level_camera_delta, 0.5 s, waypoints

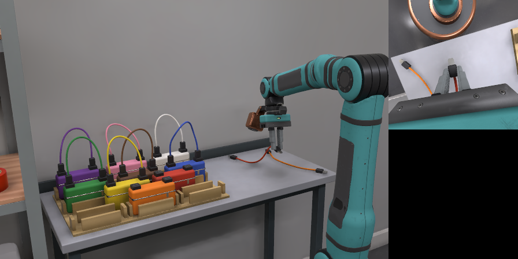R 298 522 1591, 3 96 -28, -91 -9 -40, 19. Base. Camera 645, -1 27 96, 100 3 0

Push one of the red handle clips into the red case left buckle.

R425343641534443520481 B500500500
